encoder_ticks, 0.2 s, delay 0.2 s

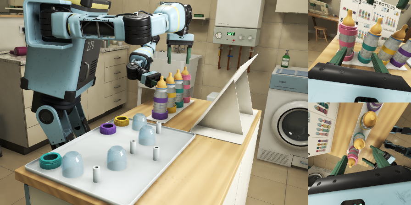R joints 102 15 -77 82 87 -102 141, 501 -49 217, 1 -1 -100, -97 -26 -1, 75. L joints 87 24 -120 119 -27 -77 -69, 455 4 91, 89 -42 -18, -43 -90 -1, 74. Torso joints 498. Base. Camera 509 -1300 416, -8 95 -31, 99 10 5
3203,2220,1166,2977,3035,885,3652,75,3036,2327,680,3405,1744,1175,1261,74,498,0,0,2048

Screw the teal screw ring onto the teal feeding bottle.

3216,2425,1151,3205,3100,895,3531,75,3013,2255,700,3387,1768,1125,1235,74,498,0,0,2048
